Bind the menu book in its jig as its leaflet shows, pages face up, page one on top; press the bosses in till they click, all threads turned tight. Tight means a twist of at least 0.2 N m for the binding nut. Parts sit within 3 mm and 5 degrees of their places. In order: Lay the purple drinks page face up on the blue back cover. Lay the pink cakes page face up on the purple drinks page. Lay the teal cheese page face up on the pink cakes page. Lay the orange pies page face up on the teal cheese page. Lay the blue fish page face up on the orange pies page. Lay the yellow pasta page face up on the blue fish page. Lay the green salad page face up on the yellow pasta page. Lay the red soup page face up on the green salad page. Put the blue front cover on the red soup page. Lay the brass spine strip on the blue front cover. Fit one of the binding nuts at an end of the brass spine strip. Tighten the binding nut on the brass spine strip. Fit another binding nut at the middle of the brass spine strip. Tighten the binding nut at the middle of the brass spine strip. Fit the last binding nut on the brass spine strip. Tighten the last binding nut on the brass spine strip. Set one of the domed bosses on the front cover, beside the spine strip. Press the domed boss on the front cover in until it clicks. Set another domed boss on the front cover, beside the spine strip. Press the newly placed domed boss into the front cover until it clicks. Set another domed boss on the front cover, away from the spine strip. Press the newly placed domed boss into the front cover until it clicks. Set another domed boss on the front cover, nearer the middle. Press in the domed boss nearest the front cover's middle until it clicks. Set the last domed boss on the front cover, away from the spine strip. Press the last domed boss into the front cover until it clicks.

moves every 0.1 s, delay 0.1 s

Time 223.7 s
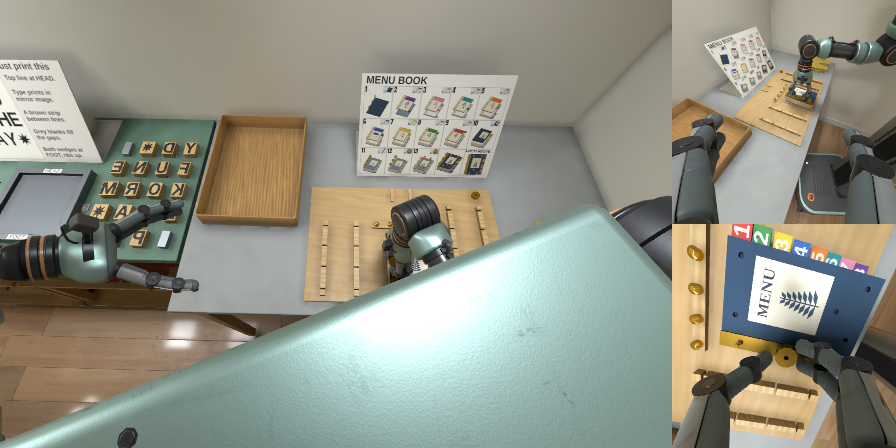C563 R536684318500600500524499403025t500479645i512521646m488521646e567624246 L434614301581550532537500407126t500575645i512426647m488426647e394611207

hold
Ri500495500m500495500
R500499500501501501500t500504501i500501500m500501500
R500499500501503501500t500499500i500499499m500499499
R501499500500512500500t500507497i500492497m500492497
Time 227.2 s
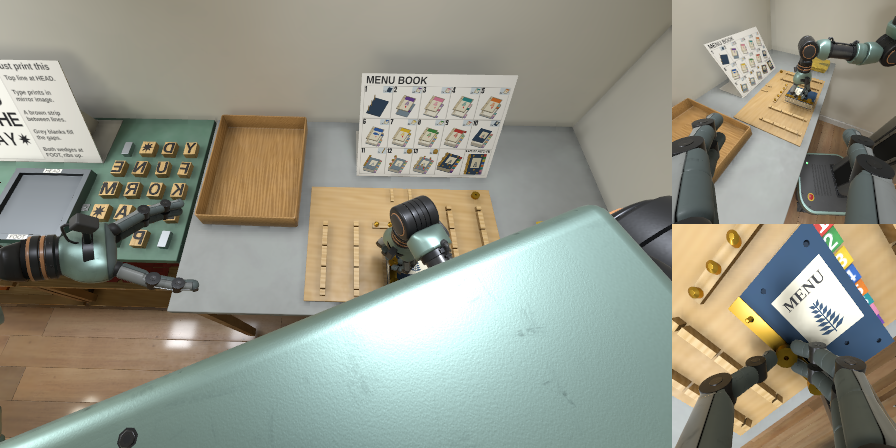C563 R535685318500600500560500420013t500485645i512515646m488515646e567624245 L434614301581550532537500407126t500575645i512426647m488426647e394611207

hold
hold
Rt500515493i500488495m500489495
R500498500501498500500t500506498i500495499m500496499
R500497500501492500500t500499500i500501500m500501500
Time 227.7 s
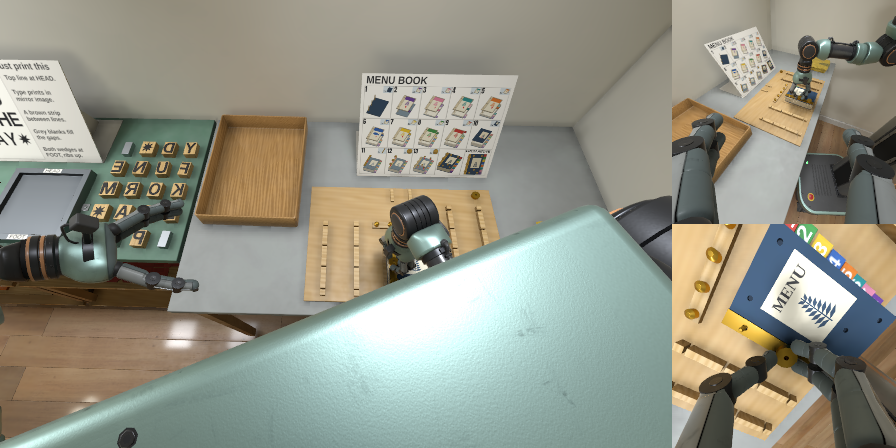C563 R536684318500600500557499418014t500485645i512516647m488515646e567624245 L434614301581550532537500407126t500575645i512426647m488426647e394611207

R500497499500483501500t500498500i500501500m500501500
R500496499500466501500t500497500i500502500m500502500
R501496499501451500500t500497500i500502499m500502499
R501496498501444500500
R500496498500443500500
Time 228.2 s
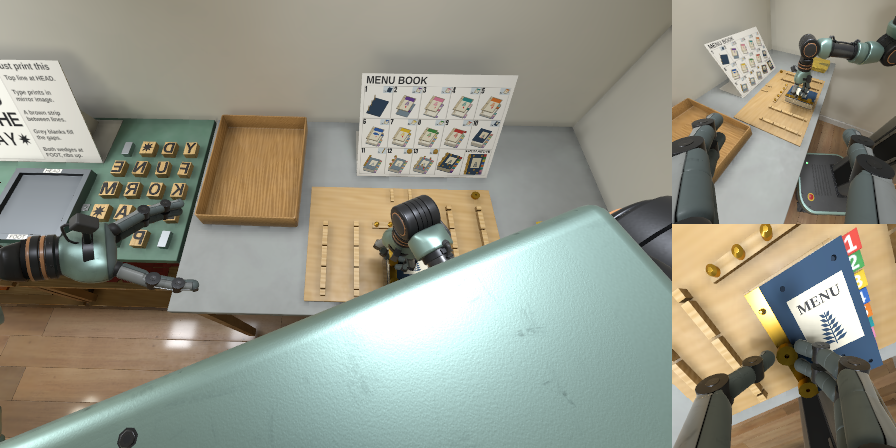C563 R535683318500600501596501472021t500481645i512520646m488519646e567623245 L434614301581550532537500407126t500575645i512426647m488426647e394611207

R501497498500443500500t500499500m500502500
R501498498500443500500t500498500
R501499497500443500500
R501500498500442500500
R502500498501442500500
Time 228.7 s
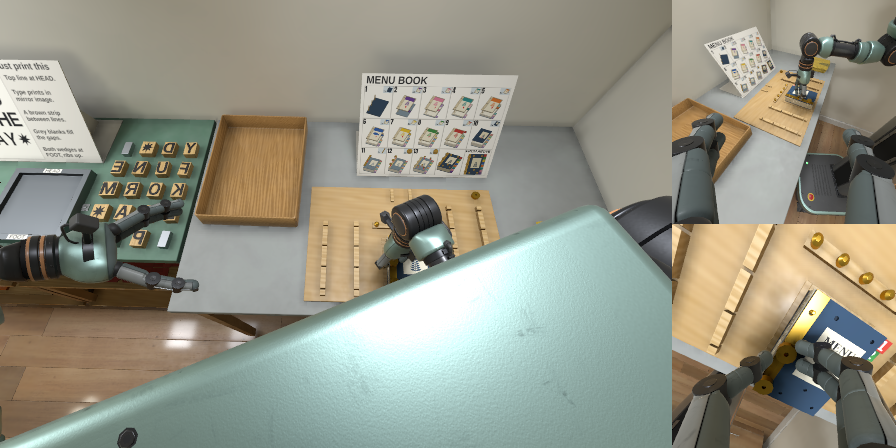C563 R535682317499600500572500569025t500479645i512520646m488521646e568623244 L434614301581550532537500407126t500575645i512426647m488426647e394611207

R502499499501442500500
R502499499500444500500
R502500499500442499500
R503500499500442499500
R502499499500442500500
